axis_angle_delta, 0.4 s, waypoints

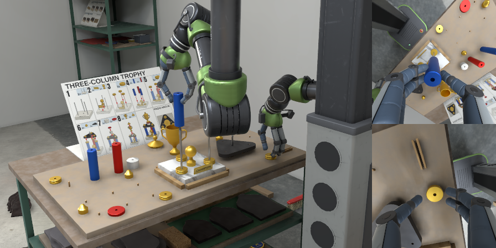R 356 -202 50, -1 0 -100, -98 18 1, 45, tips 0 -32 145, 12 31 146, -12 31 147. L 411 131 285, -1 0 -100, 77 64 -1, 20, tips 0 19 145, 12 -19 146, -12 -18 146. Base. Camera -659 840 638, 78 -54 -32, -58 -82 -4

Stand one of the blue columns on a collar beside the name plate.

right gripper: 4.5; thumb: 0.0 0.0 0.0; index: 0.0 0.0 0.0; middle: 0.0 0.0 0.0
left position: 0.0 0.1 -7.7; rotation: -0.36 0.93 0.06 0.2; gripper: 0.6; thumb: 0.0 -1.2 -0.4; index: 0.0 1.1 -0.4; middle: 0.0 0.9 -0.3
base: 0.0 0.0 0.0
